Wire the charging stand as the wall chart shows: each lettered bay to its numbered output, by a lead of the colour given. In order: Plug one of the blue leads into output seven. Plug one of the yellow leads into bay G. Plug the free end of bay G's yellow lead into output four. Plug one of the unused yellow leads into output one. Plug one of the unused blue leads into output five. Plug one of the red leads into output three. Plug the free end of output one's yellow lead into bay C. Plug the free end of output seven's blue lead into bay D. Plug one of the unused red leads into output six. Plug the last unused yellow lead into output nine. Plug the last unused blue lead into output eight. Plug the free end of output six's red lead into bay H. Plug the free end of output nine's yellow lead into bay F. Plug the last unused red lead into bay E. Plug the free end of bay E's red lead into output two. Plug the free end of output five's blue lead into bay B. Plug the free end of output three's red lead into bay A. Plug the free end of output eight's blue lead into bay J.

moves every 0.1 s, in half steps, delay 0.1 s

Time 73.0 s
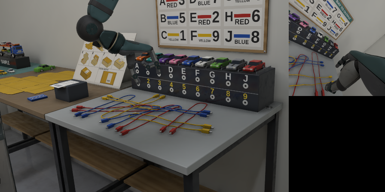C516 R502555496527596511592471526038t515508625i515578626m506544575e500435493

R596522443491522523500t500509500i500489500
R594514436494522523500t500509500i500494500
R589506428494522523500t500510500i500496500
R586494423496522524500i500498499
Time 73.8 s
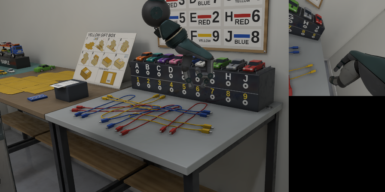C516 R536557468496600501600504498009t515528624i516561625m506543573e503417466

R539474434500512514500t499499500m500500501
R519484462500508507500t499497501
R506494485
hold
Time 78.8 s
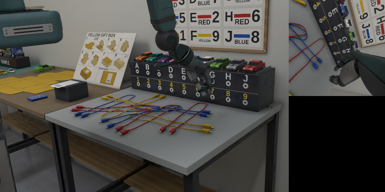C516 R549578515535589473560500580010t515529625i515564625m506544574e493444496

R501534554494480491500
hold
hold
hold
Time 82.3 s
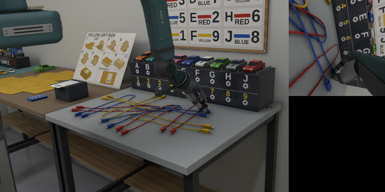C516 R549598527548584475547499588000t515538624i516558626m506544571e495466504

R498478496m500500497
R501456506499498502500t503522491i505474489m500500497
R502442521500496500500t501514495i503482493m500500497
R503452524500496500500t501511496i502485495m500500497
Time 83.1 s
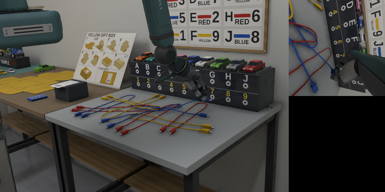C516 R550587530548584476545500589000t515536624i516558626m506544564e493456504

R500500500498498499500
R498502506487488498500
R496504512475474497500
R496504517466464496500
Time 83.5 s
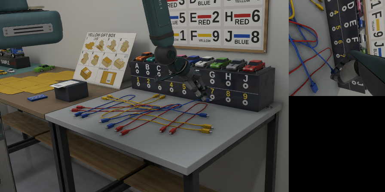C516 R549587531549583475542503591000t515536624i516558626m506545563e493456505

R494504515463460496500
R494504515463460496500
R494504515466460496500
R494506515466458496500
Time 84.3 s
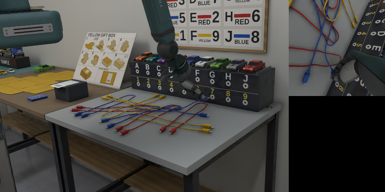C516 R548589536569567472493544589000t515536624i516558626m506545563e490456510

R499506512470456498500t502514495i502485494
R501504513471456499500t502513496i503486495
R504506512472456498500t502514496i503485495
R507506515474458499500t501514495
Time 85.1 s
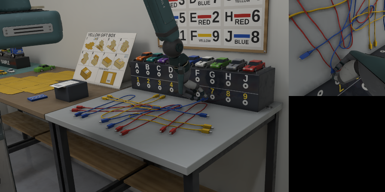C516 R551591544582557495451573547000t516536624i517558626m506545563e489460513

R509504509500500500500i501486495
hold
hold
hold
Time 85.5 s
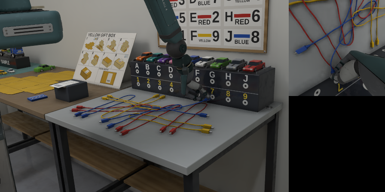C516 R553592547582558496450574546000t516536625i516558626m506545563e489464514

hold
hold
hold
R503500502499492494500
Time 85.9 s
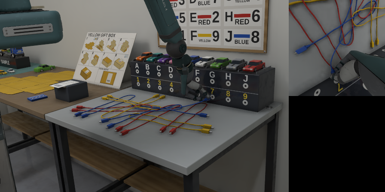C516 R553592547582558496451574546000t516536625i516558626m506545563e489464513

R505502506499486492500
R505502506497488493500
R507500507
R509498509
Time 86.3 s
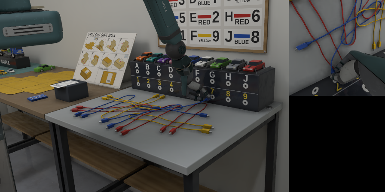C516 R554593548584555500451576543000t516536625i516558626m506545563e489464514

R509500509
R507500507
R508498506
Rt501514495i502485495
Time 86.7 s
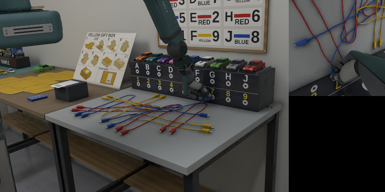C516 R556592549584554501450576542000t516536625i516558626m506545563e489465514

R505498503500498500500t502517494i503482493
Rt502519493i504479492
R503500502500500500500t502521491i504476490
Rt501524490i500474488
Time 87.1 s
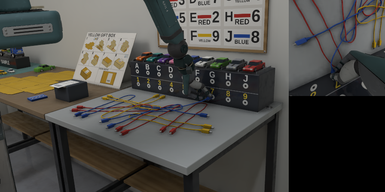C516 R556592550584554501450576541000t517537624i520558627m506545563e489465514

Rt502527488i497473486
Rt503525489i501473487
Rt503519492i501479491
R500500503t503515495i502484494
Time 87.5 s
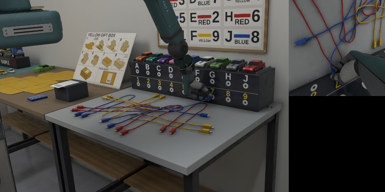C516 R556592549584554501450576541000t515537624i517557626m506545563e489466514

R497502500501500498500t502512496i498487495
R497506500504502498500t502510497
R500504503504504498500t502509498i498490497
R500502503504504498500t502508498i500492497
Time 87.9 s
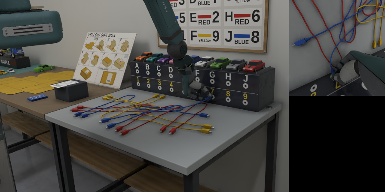C516 R556593550584554501451576542000t516536624i517557626m506545563e489466514

R500500503504502498500t501507498i500493498m500500501
R502500501m500500502
R502500501i501493498m500499502
Rt500506498i501493498m500499502
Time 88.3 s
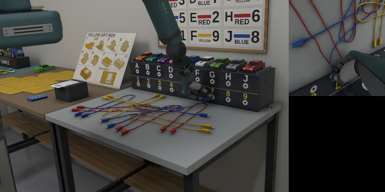C516 R556593550585553501453576545001t517536625i516558626m506545563e489466514

Rt500507498m500499502
Rt501516494i503484494m500500502
Rt502527488i505473487
R504498501496494502500t504535482i507465481m500501499
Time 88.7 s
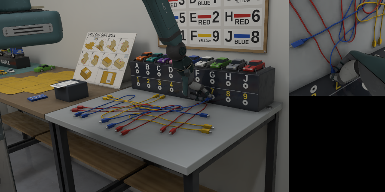C516 R556593550585553501453576545000t517536624i516558626m506544566e489466514

R509494501487486505500t503530486i505470485m500501498
R512492504487486505500t503527488i505472487m500500497
R516494509492492504500t503530486i506469484m500500498
R518496510496496502500t503533483i507466481m500500498
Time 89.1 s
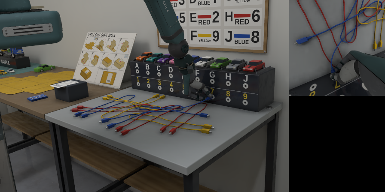C516 R556592550584555503448577538000t517537624i516557626m506545565e489466514

R518496510i507465481
R518494510500498500500
R516494511t502532484
hold
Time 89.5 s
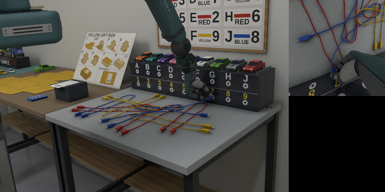C516 R557592550582557503445577534000t518538624i516558626m507545563e489467514

R513496506501500498500
hold
hold
R503498502t501531485i507465481
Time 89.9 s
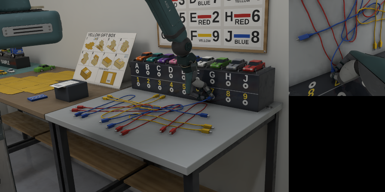C516 R558592551582557503445577533000t518538624i516558626m507545563e489467514

R497502498t501529486i506467483
R497502498500500500500t501528487i506468484
Rt501527488i506470485
Rt500521492i504476490
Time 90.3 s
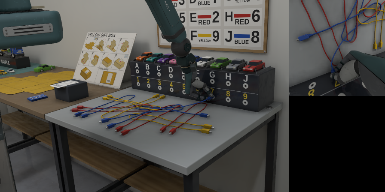C516 R557592551582557503446577534000t517537624i516558626m507545563e489467514

R498500499t499514495i503483494m500501499
Rt499512496i502485495
Rt499516494i502483493
Rt499513496i502485495
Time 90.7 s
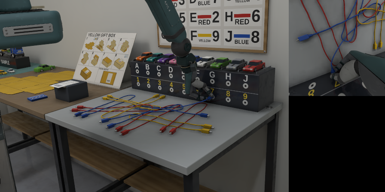C516 R557592551582557503445577534000t516536624i516558626m507545562e489467514

Rt500513496m500499501
R498500499
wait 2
R500500500t500507498i501493498
R500500503t500501500i500501500
Rt500498500i500502500
R499498502t500496500i500504500
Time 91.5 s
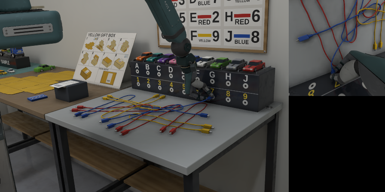C516 R557593551582557503445577534001t516535625i516558627m507545563e489467514

R480486501501498498500t499490500i499510499m500500502
R460470501t499488499i499511498m500499505
R441458505510508500500t499493500i499507499m500497506
R434452510519524501500t500498500i500502500m500499506
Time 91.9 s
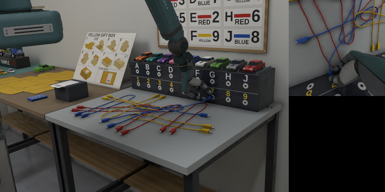C516 R553590551582557504445577534014t515527625i515567626m507545565e488462515

R431454518527536504500
R432458528533542506500m500501504
R432468541536544508500i500499500m500500502
R434478552538542509500m500500502
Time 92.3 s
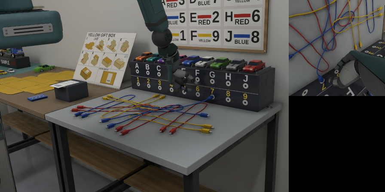C516 R539580554581558496454568558017t515525625i515569626m507543571e482449518

R440488561539540510500m499500502
R443494567541540514500
R445500569542538517500
R446506567541536519500
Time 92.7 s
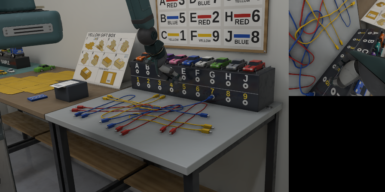C516 R527577565574567490471545585016t515525625i515569626m506543573e475446523

R449518562542536520500
R451530556541534522500
R455544544537530521500
R461552534530522516500
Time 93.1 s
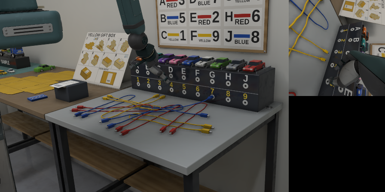C516 R516581578561579494491515599016t515525625i515569626m506543574e471451529

R476536520518512510500
R488516506
R496502502
R497500500
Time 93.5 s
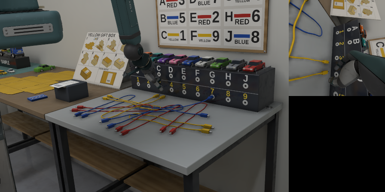C516 R511589582554584498501501600016t515525625i515569626m506543574e469458533

hold
hold
R501518498501494491500t500498500i500502500
R502538497503488482500
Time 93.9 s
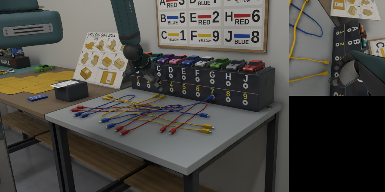C516 R511589583554584499501501600016t515525625i515569626m506543574e469458533

R501544496502490484500
R500534497
R500524500
R500520500
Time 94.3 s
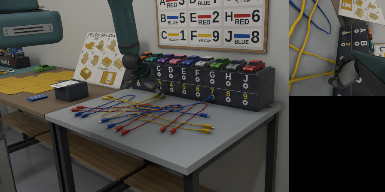C516 R511596582562579503495500600019t515523625i515571626m506543574e470467534

R500512500
hold
R498504499t501499500i500501500
hold
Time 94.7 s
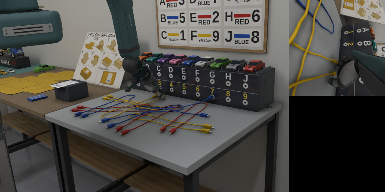C516 R511598582562579503495500600019t514523625i515571626m506543574e470469534

hold
Rt501506500i500494500
hold
hold
Rt501506500i501492500
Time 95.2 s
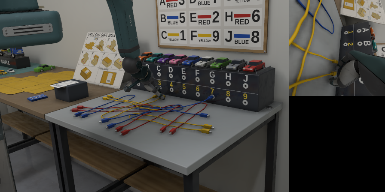C516 R511598582562579503495500600017t514524625i515570626m506543574e470469534

Rt501505500
Rt501505500i501491500
Rt501506500i502490499
Rt501506500i502489499
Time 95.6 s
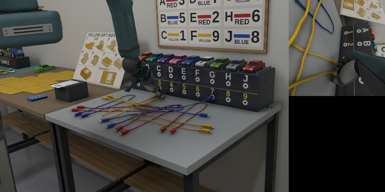C516 R511598583562579503495499600008t514531625i515565627m506543574e470469534

R501506496497500500500t501506500i502488499
Rt501505498i502490497
Rt501513495i503481493m500500498
Rt502522490i505474488m501500497
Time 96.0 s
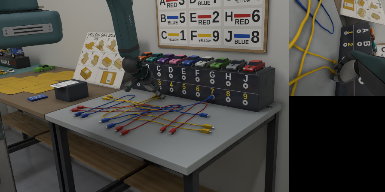C516 R511598583562578503495500600002t515535625i515561628m506543574e470469534

Rt503525489i505473487
Rt503525489i505472487m500500497
R500498497t503524490m500500497
R500480497i505472487m500500497
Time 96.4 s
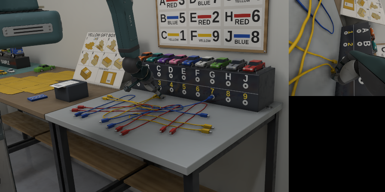C516 R511598583562578503495500600000t515538623i516558626m507543571e470469534

R502458497t504523490m500500497
R507436493500502500500t504518493i503479491m500500497
R511424488t504516495i502481493m500500497
R513418485500504500500t504514496i503484494m500500497
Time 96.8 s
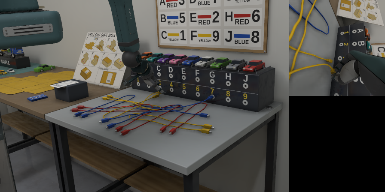C516 R512592582562579503495500600000t514537624i516557626m506544567e470462533

R514432488t503512496i502487495m500500497
R509462491t503515494i503485494m500501498
Rt501514495i502487495m500501498
Rt501512496i502489496m500501499
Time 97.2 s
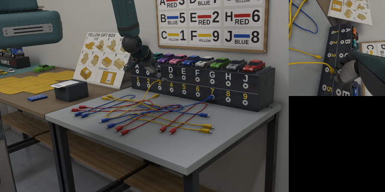C516 R514577580562578502497500600000t516536624i516556626m506544564e469449530

hold
Ri502488496
hold
hold
